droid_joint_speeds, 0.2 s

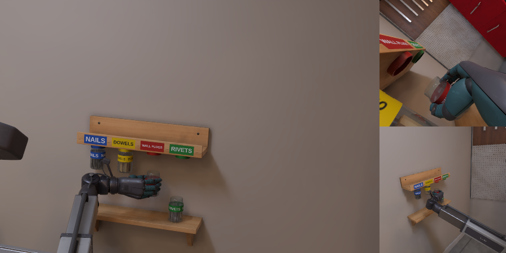R joints -16 112 172 -87 -84 158, 749 -30 1059, 87 -50 0, -50 -87 -1, 49, tips 16 13 122, 21 78 123, 4 77 123, -13 78 119, -27 75 108. Torso joints 302. Base. Camera -980 -524 1588, 96 20 -17, 22 -97 7

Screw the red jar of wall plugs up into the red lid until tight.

[-0.02, 0.03, 0.018, -0.06, -0.10, -0.02, 0.63, 0.000, 0.000, 0.000, 0.000, 0.000, 0.000, 0.000, 0.000, 0.000, 0.000, 0.000, 0.000, 0.000, 0.000, 0.000, 0.000, 0.000, 0.000, 0.00]
